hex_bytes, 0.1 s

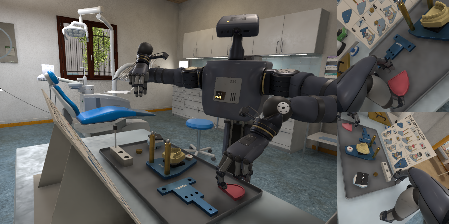R -114 105 920, 0 100 -1, -16 0 -99, 80, tips 15 -1 124, 24 94 125, 6 94 125, -10 41 66, -21 39 59. L 193 290 517, 0 100 1, 92 0 40, 71, tips 15 -4 125, 24 -90 125, 6 -90 125, -9 -40 66, -22 -39 59. Camera 330, 1 20 98, 100 -3 0

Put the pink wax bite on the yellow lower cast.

8008008008008008002AF8008008008008008008008008008008008008008008008008018477FD7ED80F44A800800800800800800800800800800800800800800800
